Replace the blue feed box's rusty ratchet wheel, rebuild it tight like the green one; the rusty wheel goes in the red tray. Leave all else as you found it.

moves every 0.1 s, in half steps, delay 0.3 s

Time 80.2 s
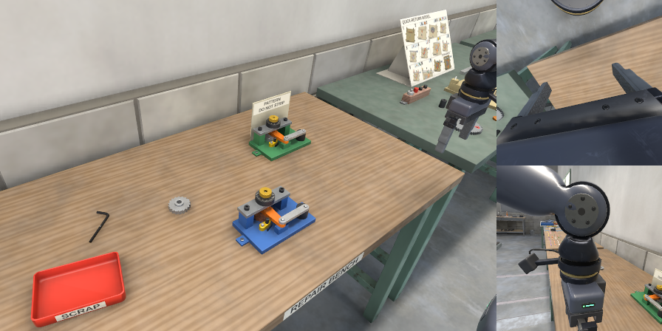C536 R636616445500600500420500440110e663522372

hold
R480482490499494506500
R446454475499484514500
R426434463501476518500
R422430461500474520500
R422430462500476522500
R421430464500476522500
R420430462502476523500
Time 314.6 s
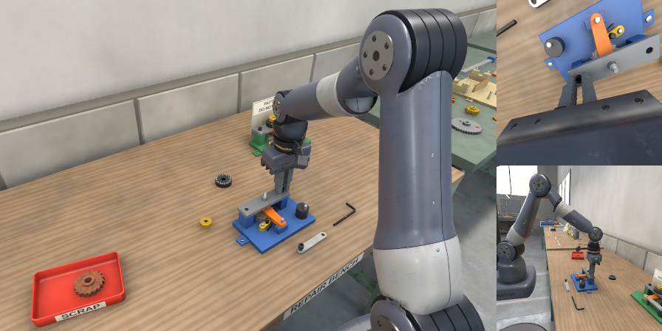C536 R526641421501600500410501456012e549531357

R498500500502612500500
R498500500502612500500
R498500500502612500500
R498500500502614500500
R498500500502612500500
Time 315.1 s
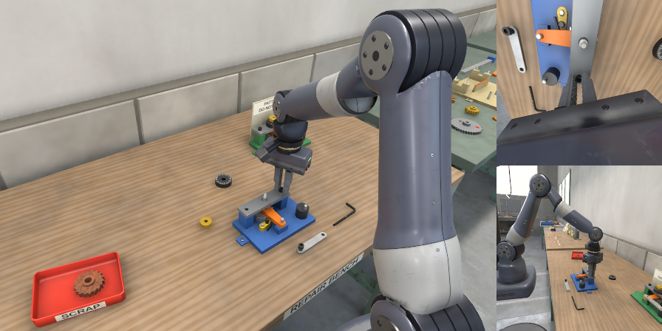C536 R526641421501600500412501548012e549531358

R498500500502612500500
R498500500502612500500
R498500500502612500500
R498500500502612500500
R498500500502604500500
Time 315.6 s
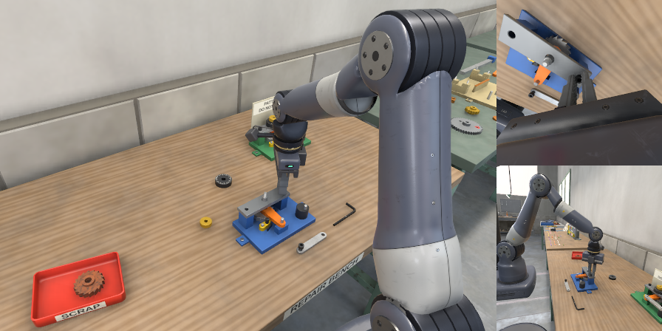C536 R526641421501600500497501600012e549531358

R498500500502568500500
hold
R500500498500506502500
hold
hold
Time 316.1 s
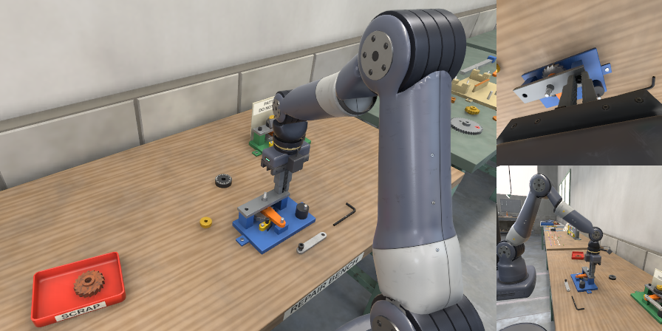C536 R526641421501600500582499557011e549531358

R500476498500502500511
R501456496
R501458496
hold
hold
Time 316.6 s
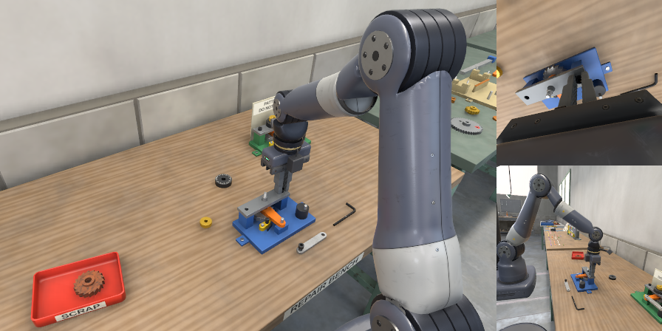C536 R526640421501600500584500555015e550530357

hold
hold
hold
R507498473500484500504
R517498444500468500500
R519498432500462500500
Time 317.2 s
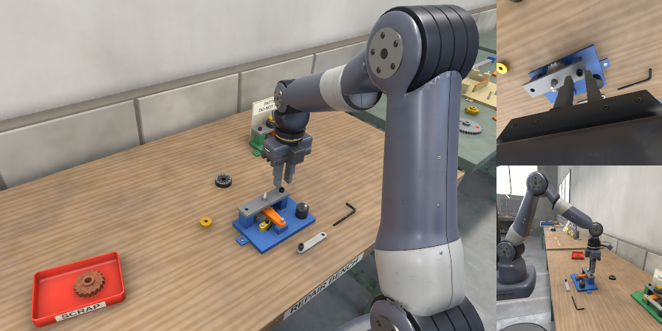C536 R526635421501600500584500554022e551529354

R519500434500462500500
R518500436500462500500
R519500434498462502500
R519502434498462502500
R518506436500462500500
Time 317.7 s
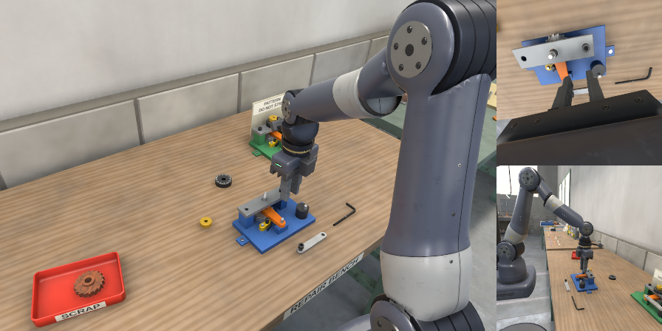C536 R530635408501600500567499574026e554524345

R517518442500462500500
R516532448500462500500
R510538467500462500500
R505536485500464500500
R501522496498478500500
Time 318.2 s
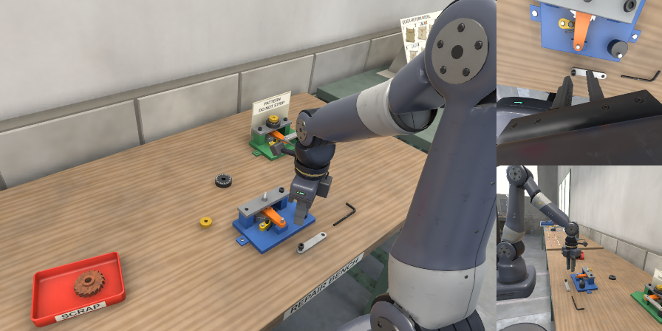C536 R535637391500600500536500593026e558521333

hold
hold
hold
R500522498
R500544498
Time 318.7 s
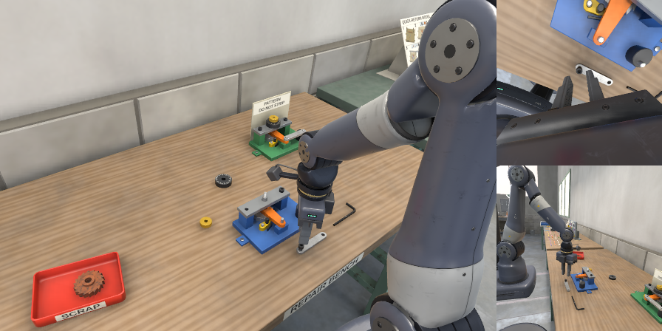C536 R536644386500600500512500599026e557521335

R500540500
R502524500
R502514498
R500508498
R500504500
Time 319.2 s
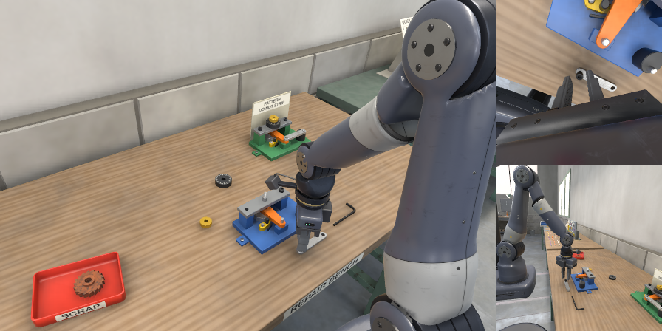C536 R536650386500600500512500599026e555523341

hold
hold
R500498500500500500474
hold
hold
